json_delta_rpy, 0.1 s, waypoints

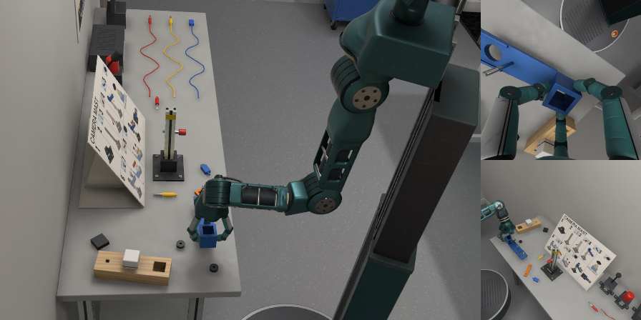R 356 63 80, 0 1 -100, -43 90 1, 44, tips 0 -27 151, 28 16 152, -28 16 152. Base. Camera 74 1103 1360, 15 -72 -68, -94 -31 12

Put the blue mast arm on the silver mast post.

{"arm": {"position": {"x": 17.0, "y": -5.1, "z": 24.8}, "rotation": {"roll": -0.1, "pitch": -0.2, "yaw": -1.7}, "grip": 0.20, "thumb": {"thumb_x": 0.0, "thumb_y": 19.0, "thumb_z": -9.0}, "index": {"index_x": -32.0, "index_y": -16.0, "index_z": -16.9}, "middle": {"middle_x": 32.0, "middle_y": -17.0, "middle_z": -17.0}}}
